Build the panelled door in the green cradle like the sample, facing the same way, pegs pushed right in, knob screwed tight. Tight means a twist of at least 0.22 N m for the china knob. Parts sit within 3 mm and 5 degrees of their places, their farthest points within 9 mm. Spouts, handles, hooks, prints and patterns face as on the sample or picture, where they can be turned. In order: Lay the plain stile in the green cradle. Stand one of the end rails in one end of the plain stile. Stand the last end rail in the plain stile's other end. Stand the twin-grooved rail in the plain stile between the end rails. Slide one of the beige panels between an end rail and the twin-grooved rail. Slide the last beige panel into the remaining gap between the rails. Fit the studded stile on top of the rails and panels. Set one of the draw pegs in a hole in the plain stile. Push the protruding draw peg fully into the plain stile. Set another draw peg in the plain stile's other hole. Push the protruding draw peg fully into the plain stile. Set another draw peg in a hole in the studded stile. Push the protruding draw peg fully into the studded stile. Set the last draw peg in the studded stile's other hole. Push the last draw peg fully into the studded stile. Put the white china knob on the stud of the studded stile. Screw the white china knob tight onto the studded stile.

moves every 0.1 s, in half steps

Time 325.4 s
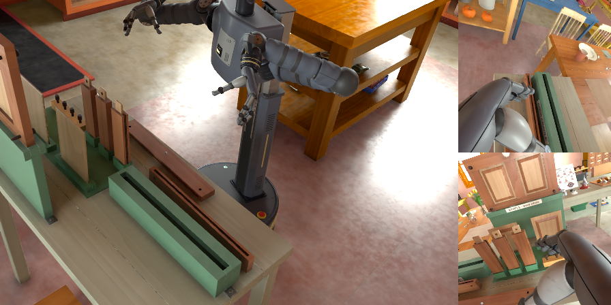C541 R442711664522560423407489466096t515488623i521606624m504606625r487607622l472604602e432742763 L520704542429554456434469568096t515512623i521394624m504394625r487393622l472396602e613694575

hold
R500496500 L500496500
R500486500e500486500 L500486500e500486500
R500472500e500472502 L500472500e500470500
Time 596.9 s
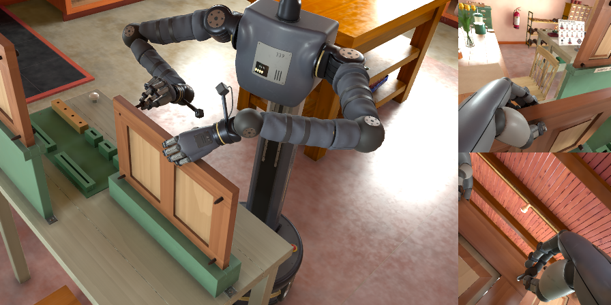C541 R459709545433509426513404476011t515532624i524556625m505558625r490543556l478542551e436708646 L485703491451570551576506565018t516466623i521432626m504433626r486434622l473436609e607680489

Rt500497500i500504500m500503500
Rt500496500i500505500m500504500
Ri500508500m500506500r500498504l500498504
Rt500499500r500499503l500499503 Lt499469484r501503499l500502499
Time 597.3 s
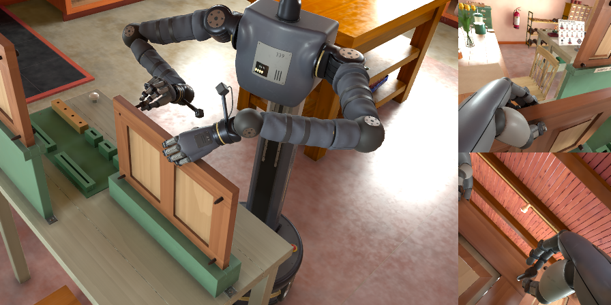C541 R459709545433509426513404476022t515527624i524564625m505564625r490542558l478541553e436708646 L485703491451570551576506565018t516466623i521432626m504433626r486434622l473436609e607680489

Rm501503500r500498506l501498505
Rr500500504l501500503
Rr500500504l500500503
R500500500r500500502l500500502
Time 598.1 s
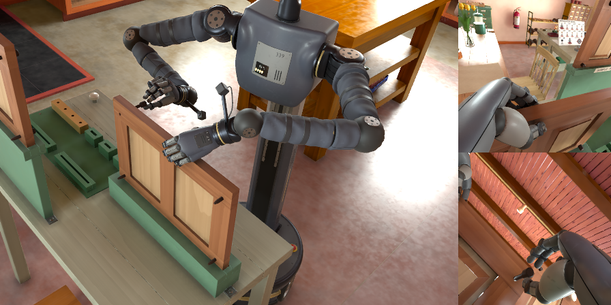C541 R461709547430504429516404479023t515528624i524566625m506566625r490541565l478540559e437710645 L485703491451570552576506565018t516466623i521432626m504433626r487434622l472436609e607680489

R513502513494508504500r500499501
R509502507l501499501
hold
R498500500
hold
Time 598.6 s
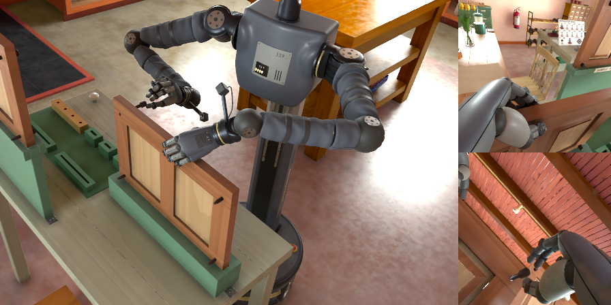C541 R462709549428502431516403480023t515528624i524566625m506566625r490540566l479539560e438713644 L485703491451570552576506565018t516466623i521432626m504433626r487434622l472436609e607680489

hold
hold
R500500498
hold
hold
Lt500468483i500521493l500501500
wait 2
Rt500504500i500496500m500495500
hold
Ri500495500m500494500
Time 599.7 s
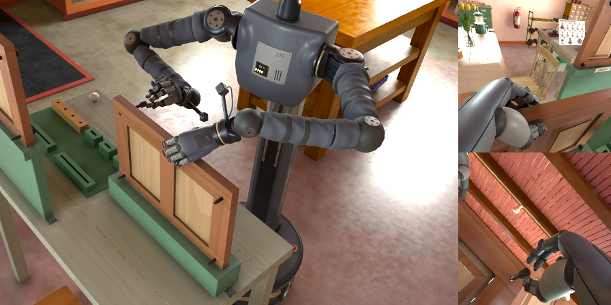C541 R462709549428502431516403480017t515530624i524563625m506562626r490540566l479539560e438713644 L485703491451570551576506565018t516466623i523432626m504433626r487434622l472436609e607680489

Rt500503500i499495500m500494500
Rt499503500i500495500m500494500
Rt499503500i500495500m500494499
Rt500503500i500495500m500494499
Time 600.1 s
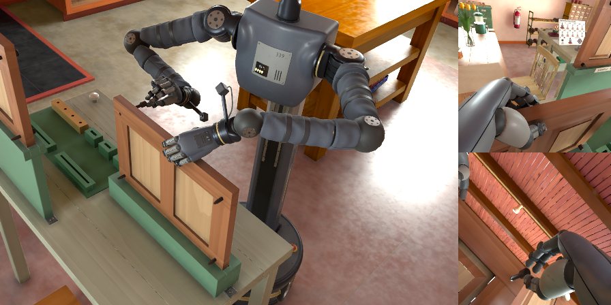C541 R462709549428502431516403480009t515533624i524558625m506556626r490540566l479539560e438713644 L485703491451570551576506565018t516466623i523432626m504433626r487434622l472436609e607680489

Rt500503500i500495500m500495500 Lt500468484i498520494r500502500l501502500
Rt500504500i500495500
Rt500504500m500499500
Rt500504500 Lr500503499
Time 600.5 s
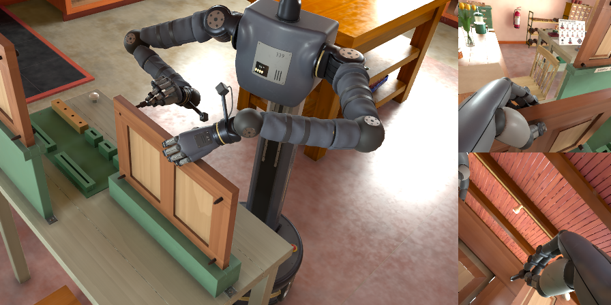C541 R462709549428502431516403480000t515538624i524552626m506550625r490540566l479539560e438713644 L485703491451570551576506565018t516466623i522432626m504433626r487434623l472436609e607680489

Rt500504500
Rt500504500
Rt500502499i499498499m500498499
Rt501507497i499496498m499496498r500500498l500501498
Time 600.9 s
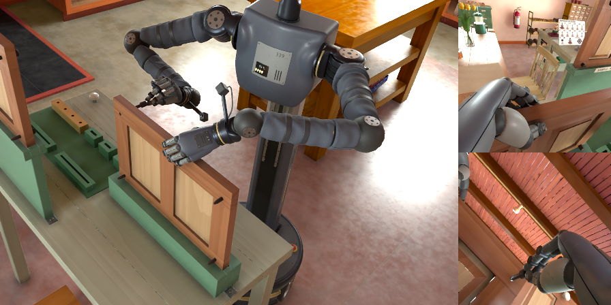C541 R462709549428502431516403480000t515541624i524551625m507551625r490540566l479539560e438713644 L485703491451570551576506565018t516466623i522432626m504433626r486434622l472436609e607680489

R498500496t500506498i499496499r500500497l501500497
R495500492500500502500t500503499i499498499m500498499r500500497l501500497
R491500491r500500497l500500498 L500504502
R489500491i499498499l500501498 L502504504
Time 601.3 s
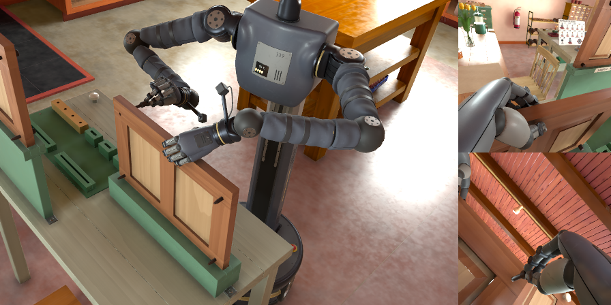C541 R462709547428502430517404480000t515541624i523550625m506550625r490540563l479539556e438713643 L485703491451570551576506565018t516466623i522432626m504433626r486434622l472436609e607680489

R487500491r500501498 L504504506
R487500489i500498500 L507504508
R489502491t501508498i499497499m499498500 L507504508
Rt501507498i499496499m500497500r500501498l500500499 Lt501468484i499522493
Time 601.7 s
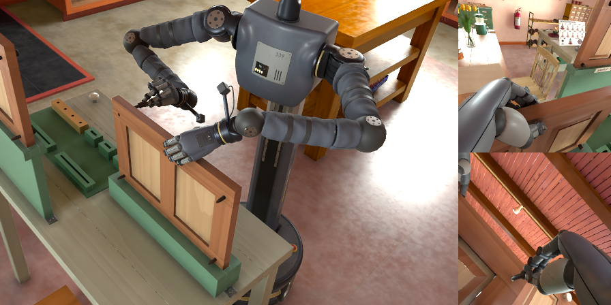C541 R460709546428502431517403480000t515540624i523549625m506548624r490541561l479540555e438712643 L485703492450570551576506565018t516465623i522430627m504432626r486433622l472436609e608680489

hold
R493500492m500498500
hold
hold
hold
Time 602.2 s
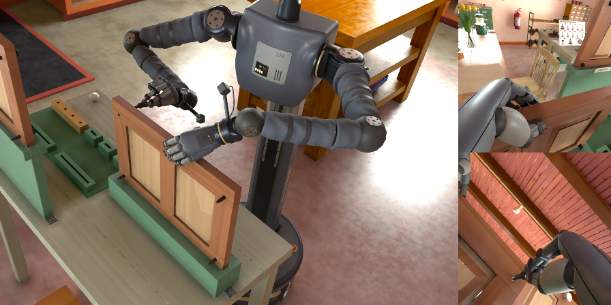C541 R460709546428502431517404480000t515540624i523548625m506547624r490542559l479540554e438712643 L485703492450570551576507565018t516464623i523430627m504432626r486433622l473435609e608680489

R489500491 L505504508
R485500485 L507504510
R481500481e495492490 L507504512t500470484i498524492m501511496l500503499
R478500478 L507504512
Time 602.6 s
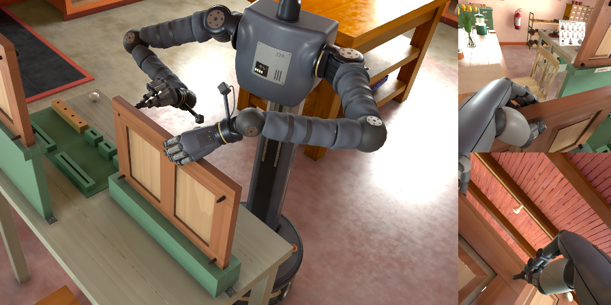C541 R459709545428502431517403480000t515539624i523548625m506547624r490542559l479540554e437712643 L486703492450570551575507565018t516464622i523429627m504431627r486432623l472435609e608680489

R476500476
R476500476
R476498478
R478498480
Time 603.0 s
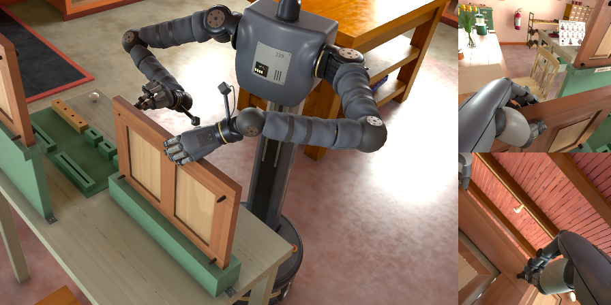C541 R456709542428502431517403480000t515540624i523548625m506547623r490542559l479540554e437711642 L486703492450570551575507565018t516464622i523429627m504431626r486432623l472435609e609680489

hold
R489500489
hold
hold
R487500487
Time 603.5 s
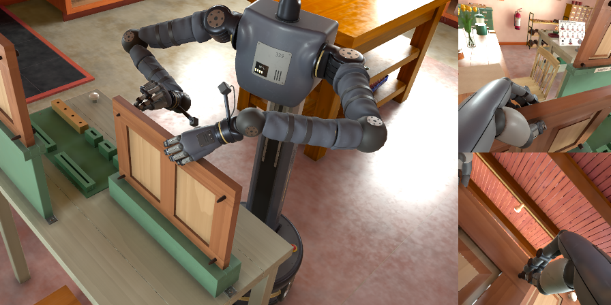C541 R455709541428502430517403480000t515540624i523548625m506547623r490542559l479540554e437711641 L486703492450570551575507565018t516464622i523429627m504431626r486432623l472435609e609680489

R483500483
R481498481
R480498479
R478498480
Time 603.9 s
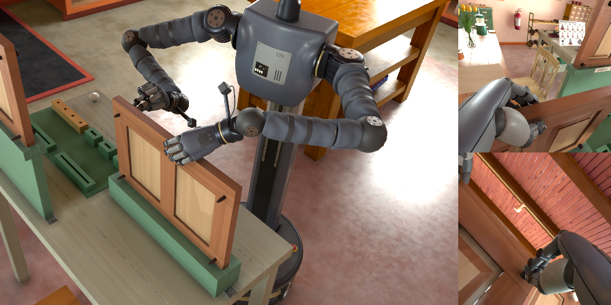C541 R453709539428502430517404480000t515540624i523548625m506547623r490542559l479540554e436711641 L486703492450570551575507565018t516463622i523429627m504431626r486432623l472435609e609680489

R478498480 Lt500471485i498525492m500513496r501506499l501503500
R478498480
R481498481 Lt502474488i497526492m500514495r501508498l500503500
R481500483 L507504512
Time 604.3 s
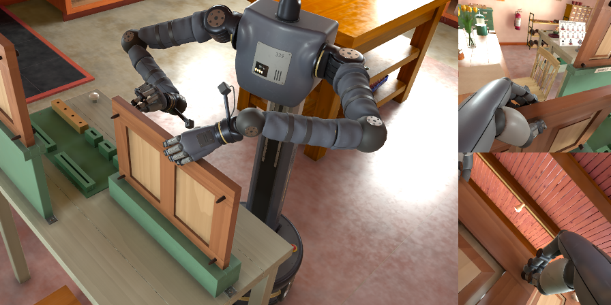C541 R451709538428502430517403480000t514539624i523548625m506546623r490542559l479540554e436711640 L486703492450570550575507565018t516462622i523428627m504430627r487432623l473434610e608680489

Rt501509497i499497499m500499500
Rt502510497i499496499m500498500r499501499l500501499
Rt502511496r499501498l500501498
hold
hold
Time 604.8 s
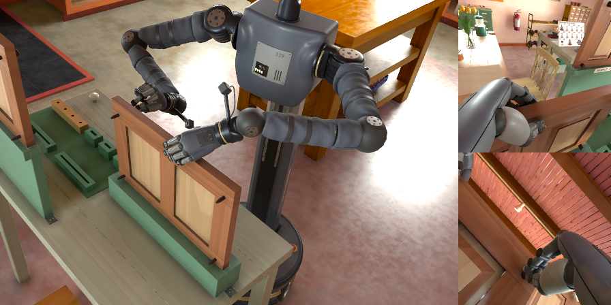C541 R451709537428502430517403480000t514539624i523548625m506547623r490542558l478541552e436711640 L486703492450570550576508565018t516462622i520428627m503429627r486431623l472433610e608680489

R487500489t502512496i499496498r500501498l500501499 L503506508
R494500494 L498506504
R502500502 L496506500
R509500509t501510497i499497499 L494506498t503474487
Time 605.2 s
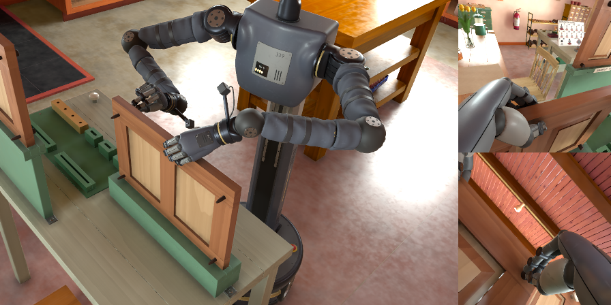C541 R452709538428502431517404480000t515541624i523548625m506547624r490543556l478542551e436711640 L485703492450570551576507565018t517465623i520431626m503433626r487435622l472436609e608680489

R513498511t501507498i499499499m499500500r500499501l501499501 L496506498t503471486i500524492m501512496r501506498
R513500511t501508498i499498499m500499499
R507500508t501509497i499497498m500498498 L498504500
Rt501510497m500497498 L496504500
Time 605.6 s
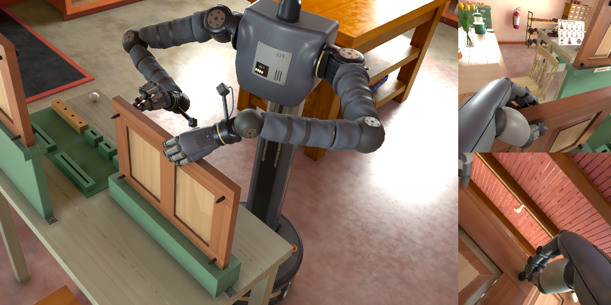C541 R454709540428502431517404480000t515542624i523549625m506549624r490542557l478541552e437711641 L485703491451570552576506565018t517466623i522432626m504433626r487435622l472437609e607681489

Rt501510496i499495498m499496498r500501499l500500499
hold
Rl500501499 L498498500500500500500
Rt501509497m500496498
Rr500500499 L498500500
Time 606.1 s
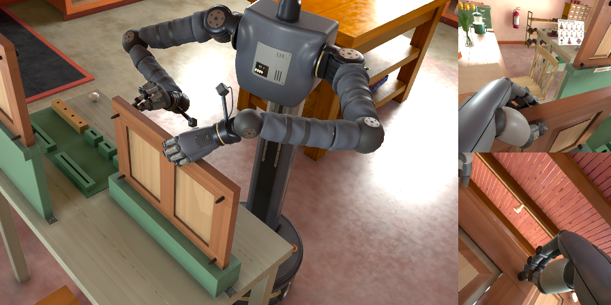C541 R454709540428502431517404480000t515542623i524549625m506549624r490543556l478542551e437711641 L485703491451570552576506564018t517466623i522432626m504434626r487435622l472437609e607681489

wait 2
Rt501509496i498496498 L500498500
Rm499497498
Rt501508496
Ri499496499 Li498522493m501509497r501503499l501501500
Rt501508497m500497499
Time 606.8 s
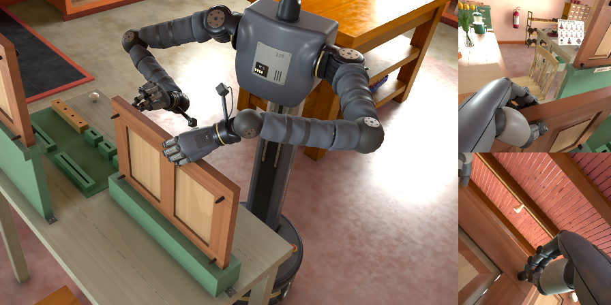C541 R454709540428502431517404480000t515542623i523550625m505549624r490543556l478542551e437711641 L485703491451570552576506564018t517466623i522432626m504433626r487435622l473437609e607681489

Lt502469485
hold
Rt501508497
Rt501506498i500497499m500498499r500501499l500500499 L500500500t502472487i499519494m500508497r500503499l500501500
Rt500501500i501500500m500501501r499500500l500499500 Lt500488496i500508498m500504499r500501500
Rr500499502l501499502 Lt500501500i500499500m500499500r500499500l500499500
Rt500501499i499500500m500501500r500499503l501499503 Lt500502500i500498500m500498500r500498500l500498500
Rr500499503l501499503 Lt500502500i500497500m500497500r500497500l500496500
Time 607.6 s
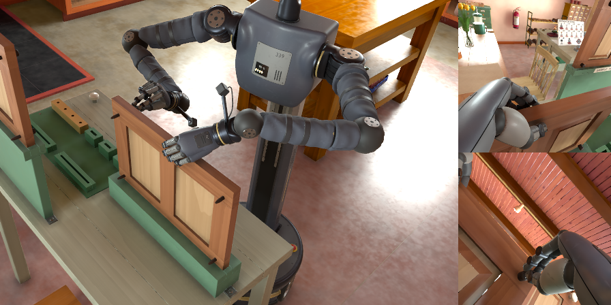C541 R454709540428502431517404480000t515541623i525550625m505550625r490542557l478541552e437711641 L485702491451570552576506564022t517468624i521430627m504432626r487434622l473436610e607681489

Rt500502499m500499499r500499502 Lt500503500i500496500m500496500r500496500l500495500
Rr500499502 Lt499512500i500492499m500491499r500491500l501489500
Ri500499499l500500501 Lt499515500i500495499m500494499l500489500
Rm501499500 Lt499511500i500498499
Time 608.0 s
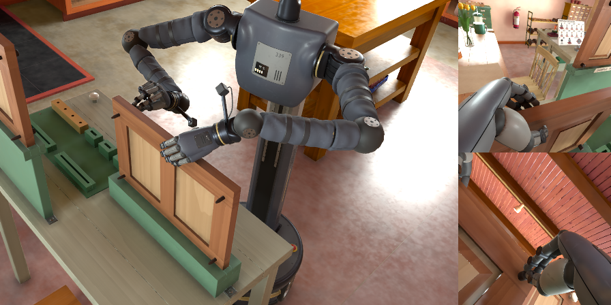C541 R454709540428502431517404480000t515541623i524550625m505549624r490541560l478540554e437711641 L485703491451570552576506564040t516479624i521423626m504424626r487425622l473425610e607681489

Lt499504501i500501500r500498499
Rt500503500i499498500 Lt499500501i500501500
Lm500501500
hold
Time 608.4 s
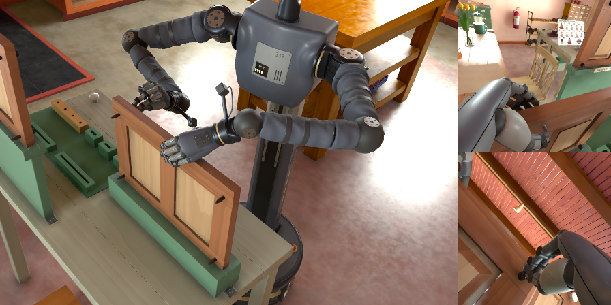C541 R454709540428502431517404480000t515541624i524550626m506550625r490541560l478540555e437711641 L485703491451570552576506564044t515483625i521424626m504424626r487424621l472422610e607681489

L502502500
L504504498500500498500
L511504491498500494500
L519500483495502492500
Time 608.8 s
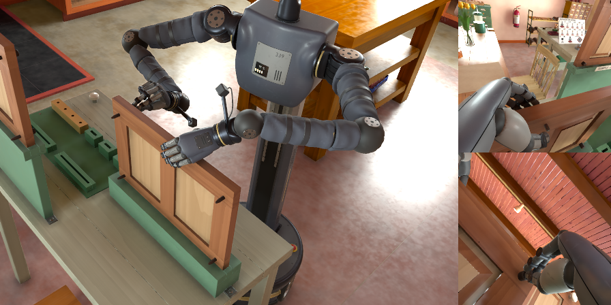C541 R454709540428502431517404480000t515541624i524550626m506550625r490541560l478540555e437711641 L485703491452571552576505564043t515482625i521424626m504425625r487424621l472422610e607680489

L530496472493502490500
R502500500 L537494463493502488500
L539494461491502487500
L537496463491504487500
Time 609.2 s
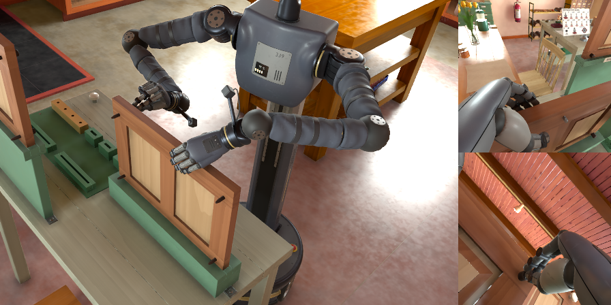C541 R454709540428502431517404480000t515541624i524550626m506550625r490541560l478540555e437711641 L492703484458576549577502563043t515482625i521424626m504425625r487424621l472422610e610679489

L530496470493502490500
L520496478495502492500
L511498489
hold
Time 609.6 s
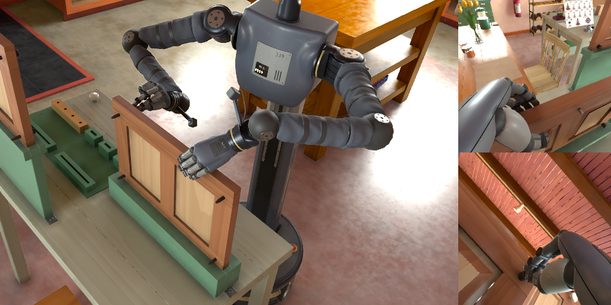C541 R454709540428502431517404480000t515541624i524550626m506550625r490541560l478540555e437711641 L498702478464581546579500562043t515482625i521424626m504425625r487424621l472422610e612677489

hold
L500500500
Lt500497500i500503500m500503500r500502500
Lt500494500i500505500m500505500r500505500l500503500
Li500505500m500505500
Lt500494500i500506500m500505500r500504500
